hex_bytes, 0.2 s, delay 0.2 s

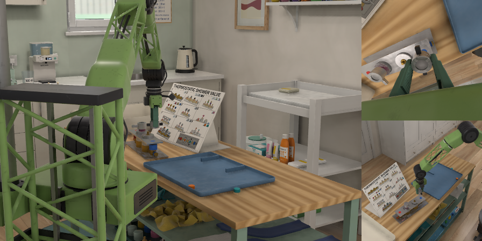R -116 491 2288, 0 100 -1, 23 -1 -97, 41. Base. Camera 628, 0 20 98, 100 0 0

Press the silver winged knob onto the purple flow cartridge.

7B87228A47F780282AB22800800800
